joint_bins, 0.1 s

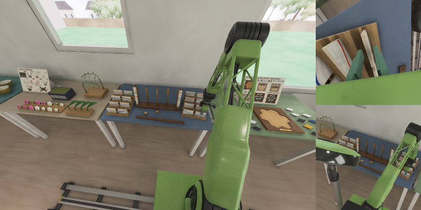R joints 12 48 116 0 16 -93, 761 -147 801, 0 0 -100, -99 14 0, 28. Torso joints 663. Base. Camera 22 204 1588, 71 8 -70, 11 -99 0

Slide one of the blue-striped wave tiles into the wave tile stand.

128 128 128 128 128 128 68 128 128 128 128
